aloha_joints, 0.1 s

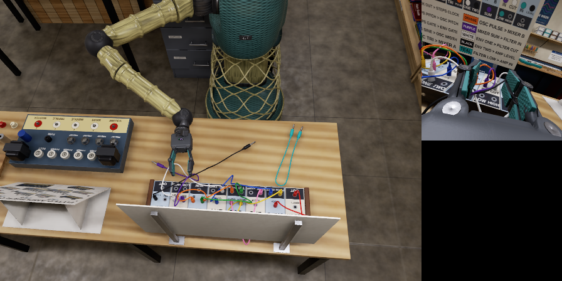R joints 101 53 65 114 -12 55 111, 901 -222 973, 100 10 -2, 10 -100 0, 56. Torso joints 528. Base. Camera 1381 21 2160, -46 -10 -88, -9 99 -7
[1.756, 0.928, 1.138, 1.983, -0.204, 0.962, 1.931, 0.50, 0.528, 0.000, 0.000, 0.000]

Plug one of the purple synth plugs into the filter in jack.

[1.793, 0.934, 1.142, 1.996, -0.159, 0.956, 1.904, 0.50, 0.528, 0.000, 0.000, 0.000]
